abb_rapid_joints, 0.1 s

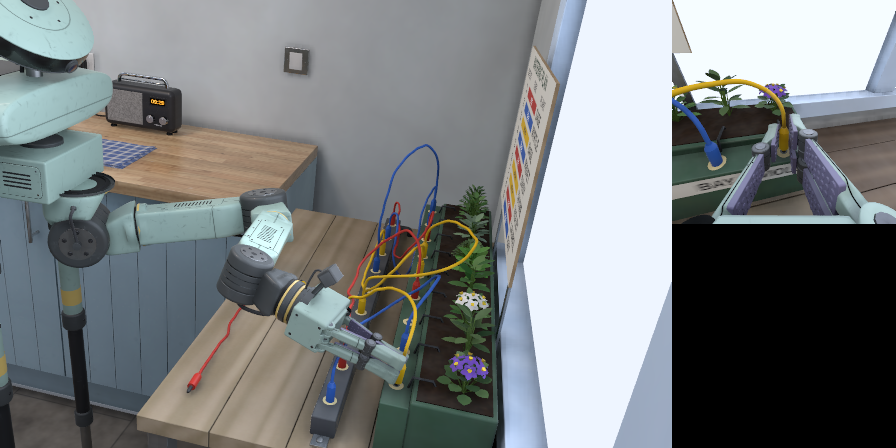R joints -21 98 80 105 -28 -73 103, 861 -320 122, 94 -25 -25, -26 -96 0, 12. Torso joints 572. Base. Camera 849 -1046 628, -11 91 -40, 98 16 10
MoveAbsJ [-20.9,98.2,79.9,105.1,-28.2,-73.1,102.7], vmax, fine, tool0;
g_MoveTo 11.7;
Set_torso [572.4];
Set_base [0.0,0.0,0.0];

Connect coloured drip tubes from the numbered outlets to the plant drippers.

MoveAbsJ [-20.9,98.0,80.0,105.0,-28.8,-73.2,102.8], vmax, fine, tool0;
g_MoveTo 25.9;
